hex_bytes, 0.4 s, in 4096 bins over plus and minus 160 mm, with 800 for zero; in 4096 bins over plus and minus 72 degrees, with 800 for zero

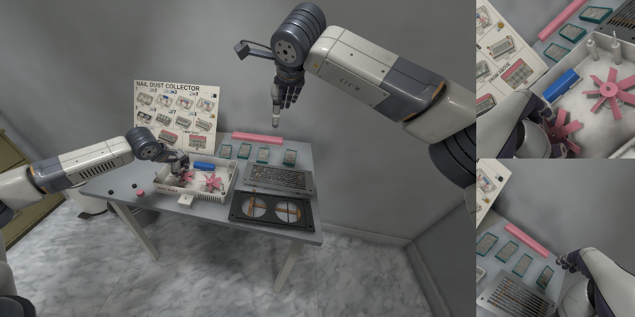R 111 239 480, 0 100 0, 23 0 97, 96, tips 15 -12 123, 21 106 124, 4 106 125, -13 107 122, -28 104 102. L -207 495 484, 0 100 -8, -35 -8 -93, 14, tips 15 -26 124, 15 -65 125, 7 -45 63, -10 -43 56, -22 -42 51. Base. Head 13 40. Camera 540, 0 65 76, 100 0 0

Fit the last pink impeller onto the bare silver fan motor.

8008008008008008000008008008008008008008008008008008008008008008008027FC822800800800FF67FC82180B7FC7E48068008008008008008007FC80080E800800800800800
